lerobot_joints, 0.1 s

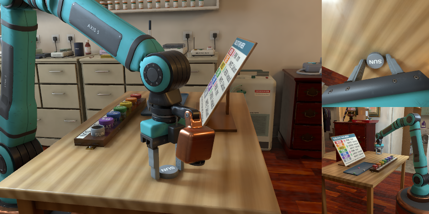R joints 42 11 106 0 62 18, 560 -448 775, 0 0 -100, 87 50 0, 60. Camera 489 -1068 1091, 9 96 -26, 99 -10 -3
{"j1.pos": 41.9, "j2.pos": 11.2, "j3.pos": 106.3, "j4.pos": 0.1, "j5.pos": 62.3, "j6.pos": 17.9, "grip.pos": 55}

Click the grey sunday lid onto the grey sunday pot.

{"j1.pos": 41.9, "j2.pos": 11.3, "j3.pos": 106.3, "j4.pos": 0.1, "j5.pos": 62.3, "j6.pos": 17.9, "grip.pos": 18}
